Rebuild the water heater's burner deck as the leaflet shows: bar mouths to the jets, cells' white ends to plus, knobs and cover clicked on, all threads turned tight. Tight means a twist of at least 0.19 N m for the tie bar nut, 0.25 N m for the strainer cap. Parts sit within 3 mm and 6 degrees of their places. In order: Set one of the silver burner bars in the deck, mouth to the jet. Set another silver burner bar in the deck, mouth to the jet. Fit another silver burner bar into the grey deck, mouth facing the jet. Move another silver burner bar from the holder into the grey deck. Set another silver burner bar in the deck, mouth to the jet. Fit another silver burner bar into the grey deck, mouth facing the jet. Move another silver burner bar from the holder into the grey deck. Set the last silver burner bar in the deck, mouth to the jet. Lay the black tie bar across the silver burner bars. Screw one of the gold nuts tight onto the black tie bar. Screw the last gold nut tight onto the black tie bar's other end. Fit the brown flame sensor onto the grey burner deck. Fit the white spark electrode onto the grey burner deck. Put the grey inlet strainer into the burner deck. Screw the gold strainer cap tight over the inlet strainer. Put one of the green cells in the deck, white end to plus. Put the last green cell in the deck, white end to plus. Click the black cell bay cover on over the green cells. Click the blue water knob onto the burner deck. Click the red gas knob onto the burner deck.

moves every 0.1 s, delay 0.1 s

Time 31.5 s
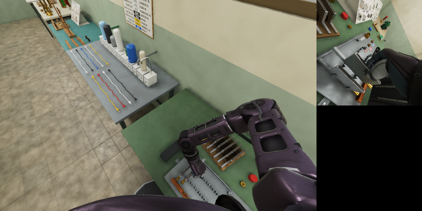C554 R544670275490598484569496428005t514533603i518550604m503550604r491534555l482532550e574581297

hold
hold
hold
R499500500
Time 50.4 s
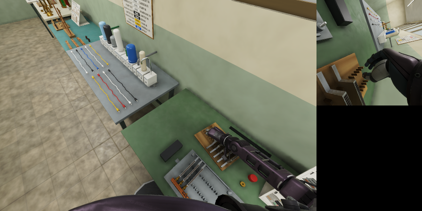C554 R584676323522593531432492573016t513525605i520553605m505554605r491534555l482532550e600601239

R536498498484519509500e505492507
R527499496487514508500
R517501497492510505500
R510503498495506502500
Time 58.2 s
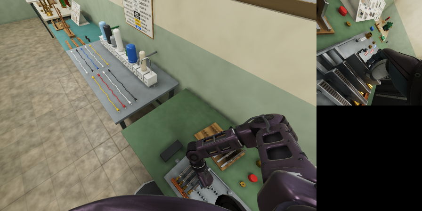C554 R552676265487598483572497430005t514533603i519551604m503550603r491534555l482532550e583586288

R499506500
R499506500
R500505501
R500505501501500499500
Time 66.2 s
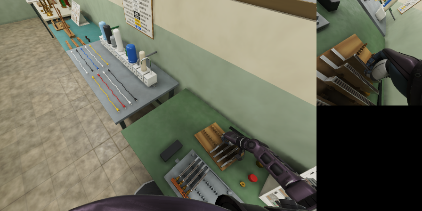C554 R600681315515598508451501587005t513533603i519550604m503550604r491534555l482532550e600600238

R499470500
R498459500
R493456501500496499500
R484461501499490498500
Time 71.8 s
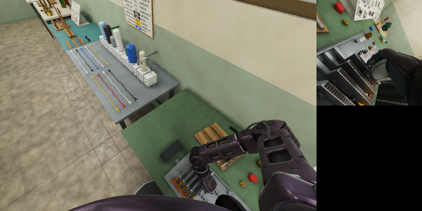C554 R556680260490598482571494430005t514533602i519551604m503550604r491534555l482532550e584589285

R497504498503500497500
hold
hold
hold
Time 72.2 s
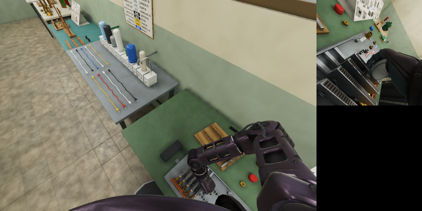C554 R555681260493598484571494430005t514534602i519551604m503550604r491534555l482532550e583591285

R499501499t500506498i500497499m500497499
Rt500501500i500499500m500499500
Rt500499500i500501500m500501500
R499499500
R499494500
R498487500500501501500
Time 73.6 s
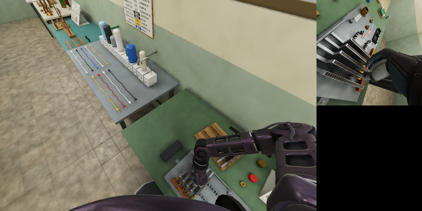C554 R539672271458590507531522407014t513526604i520553605m505553605r491534555l482532550e596583277

R482501530513538518500
R492504528512540515500
R503506524510541512500
R510507520508541511500
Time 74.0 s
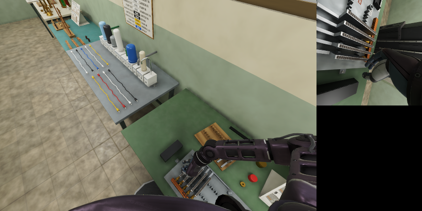C554 R533673284453576544477538410016t513525604i520553605m505554605r491534555l482532550e602585266

R517508517506541510500
R522508514504540509500
R525507512502539509500
R527505512501538510500
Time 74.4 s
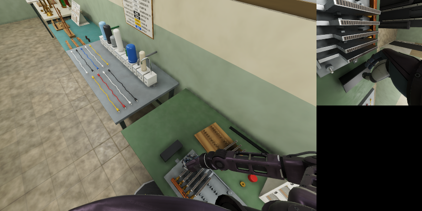C554 R540675291474568569431537438016t513525604i520553605m505554605r491534555l482532550e606588252

R529503514499537511500
R532501518498538512500
R534498525496538513500
R538496531495540514500
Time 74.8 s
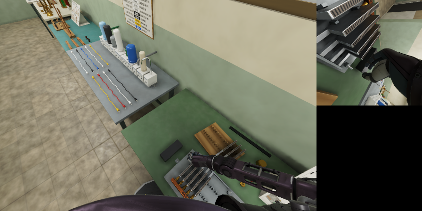C554 R552676298500567574406524478016t513525604i520553605m505554605r491534555l482532550e606592238

R541494537494541515500
R545494537493541515500
R549494534492540515500
R554494529490540516500
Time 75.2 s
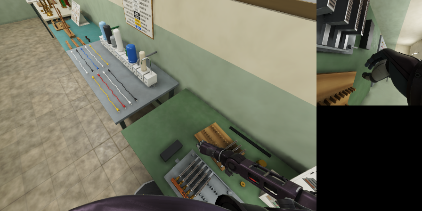C554 R569674311522575562404505527016t513525604i520553605m505554605r491534555l482532550e602597231

R556496521487539516500
R557498512485537516500e495506498
R552502498484532516500e501499500
R545504487484527516500e506492501
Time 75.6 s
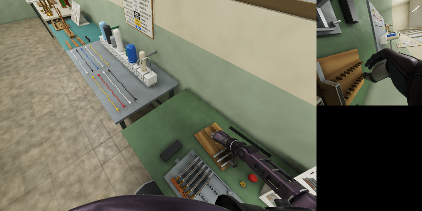C554 R590673317528589535429496570016t513525604i520553605m505554605r491534555l482532550e601599230

R535505481485520514500e508489500
R526504481488515512500
R516505486492509508500
R508505492495505504500
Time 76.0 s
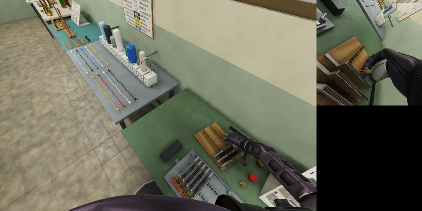C554 R603675310517598512449498586016t513525604i520553605m505554605r491534555l482532550e603596230

hold
hold
R499500500500500500500
hold
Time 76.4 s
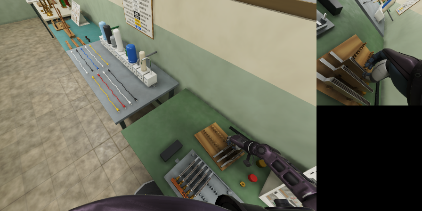C554 R604676308515599508451500587016t513525604i520553605m505554605r491534555l482532550e603596230

hold
hold
R498506501
R498511501
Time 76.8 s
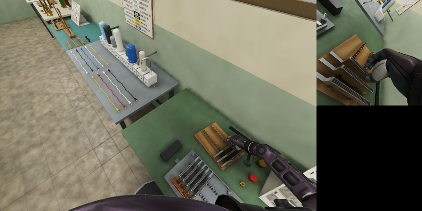C554 R604677308515599509451500587016t513525604i520553605m505554605r491534555l482532550e603597231

R498514501
R499511501500500499500
R499506501
hold
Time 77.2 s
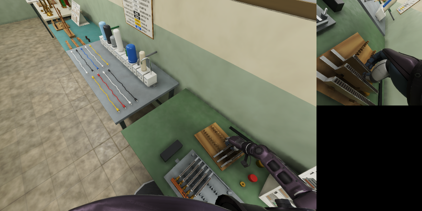C554 R604681309515598509451500587016t513525604i520553605m505554605r491534555l482532550e600600232

hold
hold
Rt500506500i498495498m499495498
Rt501511497i499495498
Rt501511497i499495498m499495498
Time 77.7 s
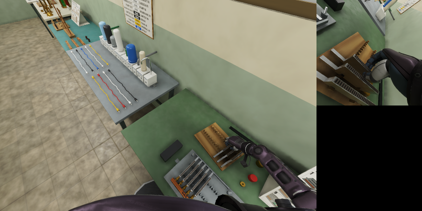C554 R604681309515598509451500587009t513529604i518550604m505550604r491534555l482532550e600600232

Rt502512496i500495498m499495498
Rt501512495
Rt501512495
Rm500496498
Ri499495498
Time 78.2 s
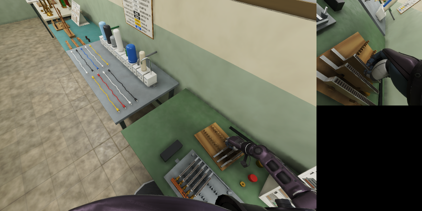C554 R604681309515598509451500587005t513532603i519550604m504550603r491534555l482532550e600600232

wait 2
R499493500
R499484500
R499468500
R497455500500499500500
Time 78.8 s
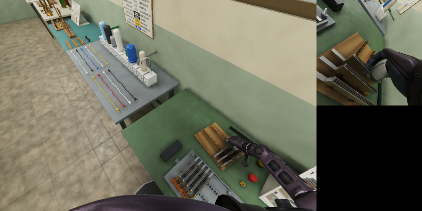C554 R604678308515598508451500587005t513532603i518550603m504550603r491534555l482532550e603596231

R490450498500494502500
R480453496500488503500
R469460488500478502500
R463468480499469499500
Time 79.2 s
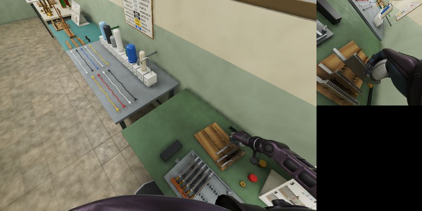C554 R600660308513599510443499582005t513533603i518550604m504550603r491534555l482532550e611582228

R462477470498463495500
R463483463498459492500
R459488462499457493500
R454492465500456496500
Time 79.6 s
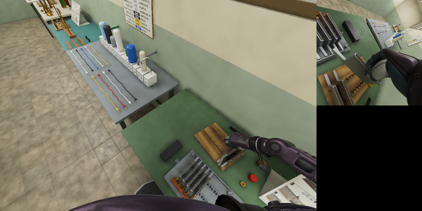C554 R586652296514598515411506546005t513533603i518550604m504550603r491534555l482532550e615569228

R447496473501456499500
R443499481502456501500
R443501488502456502500
R445502490502456503500
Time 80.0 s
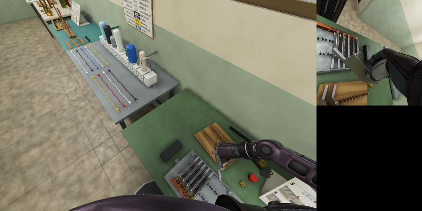C554 R566650287505597523401508491005t514533603i518550604m504550603r491534555l482532550e612579229

R452503490502456502500
R459504489502457501500e485529528
R468505488502460499500e490515533
R476506486501463498500e494505534
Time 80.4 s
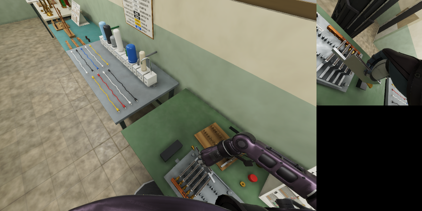C554 R549652283490597524421507439005t514533603i518550604m504550603r491534555l482532550e606591239

R483506485501465498500e496499532
R488507484500467498500e496498529
R493507483500468498500e495498527
R497508483499469498500e495498524
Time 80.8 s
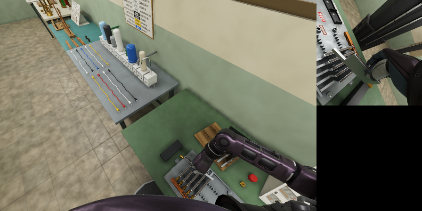C554 R543654277483597519457510410005t514533603i518550604m504550603r491534555l482532550e604591250

R501508482499468498500e495496524
R504508481498468497500e495492527
R508508480497467497500e495487530
R513508479496465497500e494484533
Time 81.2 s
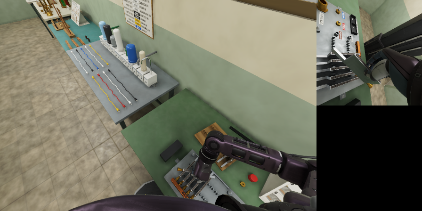C554 R544657269480597510497509400005t514533603i518550604m504550603r491534555l482532550e603589260

R519508479495463497500e493482534
R525507478494463496500e492482533
R526505480494465496500e490484530
R525505482494469497500e490487525
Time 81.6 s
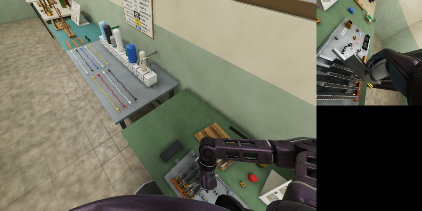C554 R552661261483598494544503410005t514533603i518550604m504550603r491534555l482532550e600582272

R519507486494476497500e490493520
R515512488495482498500e488499517
R508519493497489498500e485504516
R503524497e484507514
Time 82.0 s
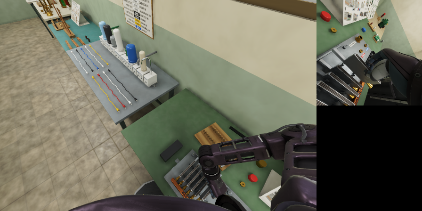C554 R559664255489598483569496428005t514533603i518550604m504550603r491534555l482532550e595581279

R499521499e487508509
R499515500
hold
R499502499
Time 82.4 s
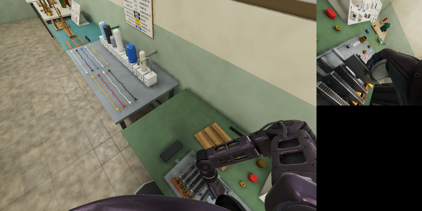C554 R560672255490598482571495429005t514533603i518550604m504550603r491534555l482532550e591584282

hold
hold
hold
R499500500500501501500
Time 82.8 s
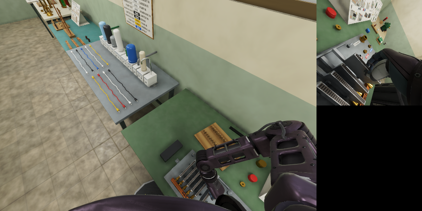C554 R560672255490598483570495429005t514533603i518550604m504550603r491534555l482532550e591584282

R500502501500502503500
R500504501500503504500
R500505500
R499505499
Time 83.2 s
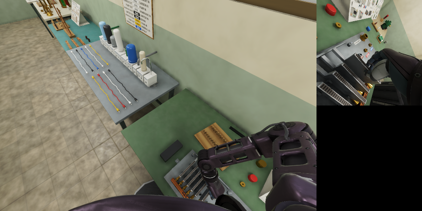C554 R560674255485597483569497427005t514533603i518550604m504550603r491534555l482532550e593584280

R499506500
R499506500
R499506500
R499506500
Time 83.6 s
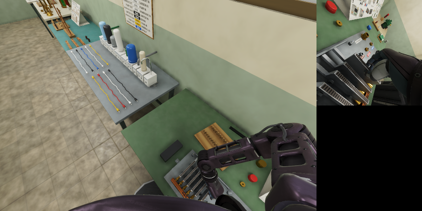C554 R560676255485597483569497427005t514533603i518550604m504550603r491534555l482532550e592585280

R499506500
R500505501
R501505501
R500505500501500498500
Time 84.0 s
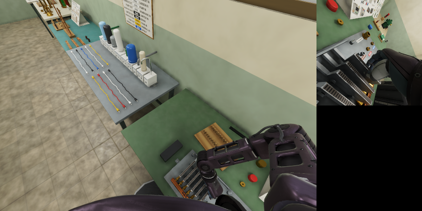C554 R560679256485597483569497427005t514533603i518550604m504550603r491534555l482532550e591587280

R498506498502500497500
R497506498503500496500
R496505498503500496500
R497504498503500497500
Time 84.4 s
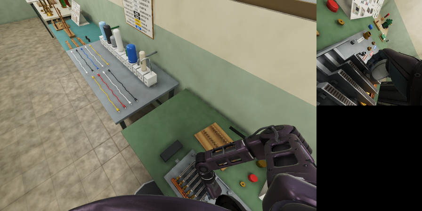C554 R560681255490598486568497427005t514533603i518550604m504550603r491534555l482532550e589589281

R498502499
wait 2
Rt500506498i500497499m500498499
Rt500501500i500499500m500499500
Rt500499500i500501500m500501500
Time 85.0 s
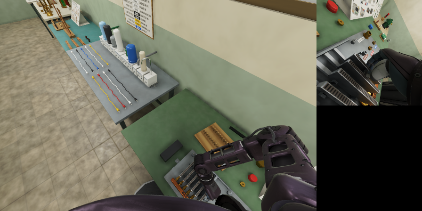C554 R560682255491599487568497427005t514533603i518550604m504550603r491534555l482532550e588590281

R499499500
R499494500
R498487501500501500500i500499500
R494481504501504499500t500501500m500499500
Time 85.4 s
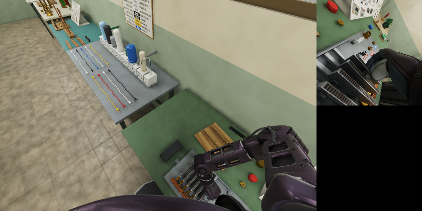C554 R560680255491599487568497427008t513531603i518552604m504551603r491534555l482532550e589589281

R489478509504509498500
R480480519508518496500t500497501m501500501
R471483527512527494500t499495501i501501501m501502501
R467486531513535493500t499494501i501502501
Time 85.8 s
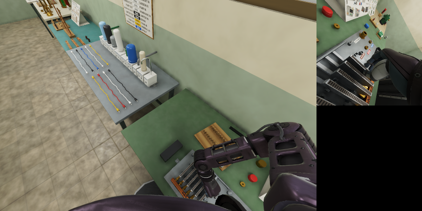C554 R555673260493600496555500417007t513531603i518551604m504551604r491534555l482532550e590585282

R468487530513539493500i501502501m501502501
R473489527511541494500m501502501e500496503
R477490523510542494500
R482493520508542494500
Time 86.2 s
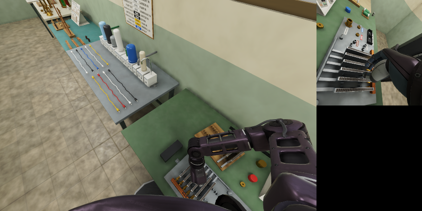C554 R544668272505599513508512401015t513526604i519553605m505553605r491534555l482532550e590584284

R486495518506542495500i500501500
R490497516504542496500
R492499514503543496500
R495501513502543497500
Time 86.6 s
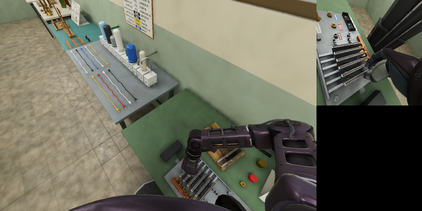C554 R540666279519597513456520413015t513526604i519553605m506553605r491534555l482532550e593584280

R497503512500543497500
R499504512499543499500
R500505513498543500500e512499485
R502505514498543501500e512499484
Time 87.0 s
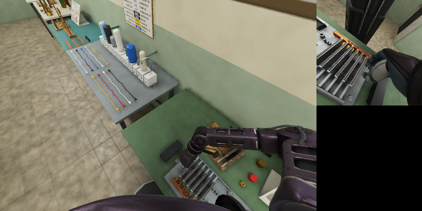C554 R539667283526596499416522450015t513526604i519554605m506554605r491534555l482532550e597585275

R503505514497543502500e512498484
R505506516497542504500
R507506517497542505500
R509505520497542506500
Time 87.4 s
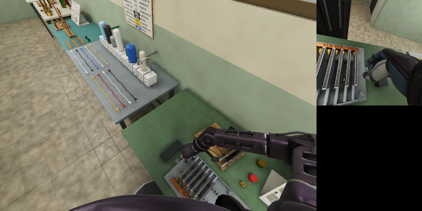C554 R540669289517597482402518502016t513526604i519554605m506554605r491534555l482532550e601584269

R512504522497542507500
R515504525498542509500
R517503527499542510500
R521501530501542511500
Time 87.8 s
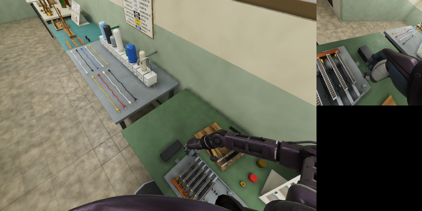C554 R545671297495596474416510554016t513526604i519554605m506554605r491534555l482532550e604585261

R525500532502541512500
R528498533504539512500
R532497534505538511500
R536495533507536510500
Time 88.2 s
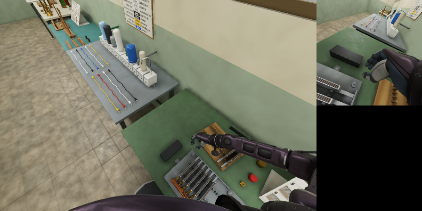C554 R554671310468594487455498589016t513526604i519554605m506554605r491534555l482532550e606586255

R539495530508533509500
R543495524509530506500
R546496519510527503500
R550497512510523498500
